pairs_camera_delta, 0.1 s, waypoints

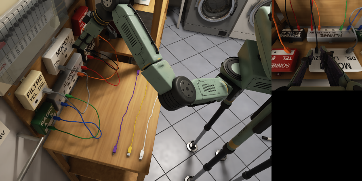R -216 -201 814, -61 37 70, -23 76 -60, 23. Base. Camera 873, 6 -61 -79

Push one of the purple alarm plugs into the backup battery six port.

position x=+72 y=-2 z=+5 rotation rx=-0.6 ry=+6.9 rz=+8.1 | base forward=+0 left=+0 turn_left=+0.0
